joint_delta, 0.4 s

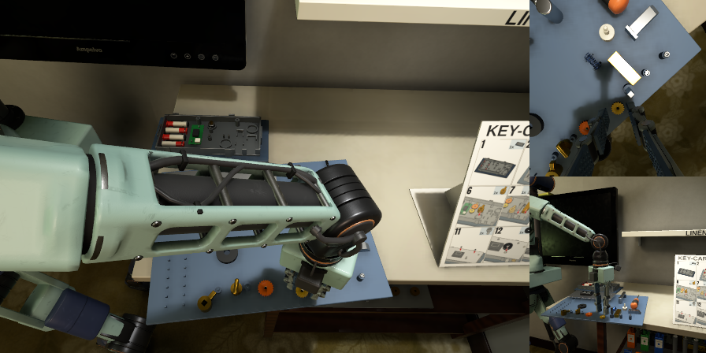R joints 41 56 55 93 -52 59 -46, 565 -45 51, 1 1 -100, 97 -24 0, 32. Torso joints 309. Base. Camera 506 -229 613, -7 59 -81, 99 16 3

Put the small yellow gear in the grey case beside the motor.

R496521494503477487516500
